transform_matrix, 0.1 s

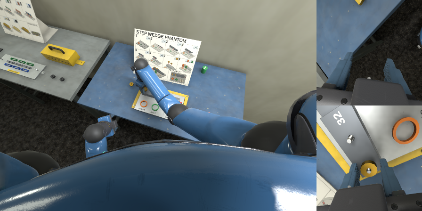R 556 27 66, 0 1 -100, -74 67 1, 41. L 329 216 123, 47 0 -88, -88 -13 -47, 61. Base. Head -7 66. Camera 89 -7 821, 41 -5 -91, -12 -99 0
right matrix: -0.668 -0.744 -0.002 0.556 -0.744 0.668 0.006 0.027 -0.003 0.006 -1.000 0.066; gripper: 0.041
left matrix: 0.110 -0.875 0.471 0.329 -0.992 -0.126 -0.004 0.216 0.063 -0.467 -0.882 0.123; gripper: 0.061
base: 0.000 0.000 0.000
head: -0.119 1.150

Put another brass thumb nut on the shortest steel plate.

right matrix: -0.668 -0.744 -0.002 0.555 -0.744 0.668 0.006 0.025 -0.003 0.006 -1.000 0.077
left matrix: 0.145 -0.879 0.454 0.340 -0.986 -0.164 -0.001 0.213 0.076 -0.448 -0.891 0.121; gripper: 0.048
head: -0.121 1.149
